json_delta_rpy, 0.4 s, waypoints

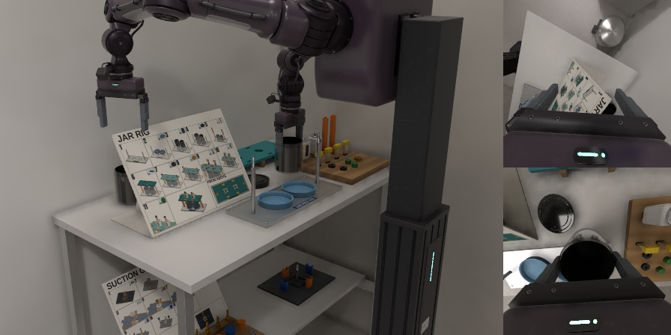R 428 -195 112, 1 0 -100, 0 -100 0, 95. L 527 391 289, 0 0 -100, 93 37 0, 110. Base. Camera -617 1229 653, 61 -72 -33, -76 -65 0

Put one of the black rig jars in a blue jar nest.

{"right": {"position": {"x": -73.5, "y": 53.0, "z": 12.3}, "rotation": {"roll": 0.1, "pitch": 0.3, "yaw": 0.1}, "grip": 0.73}, "left": {"position": {"x": 0.1, "y": 0.2, "z": -1.0}}, "base": {"forward": 0.1, "left": 0.0, "turn_left": 0.0}}
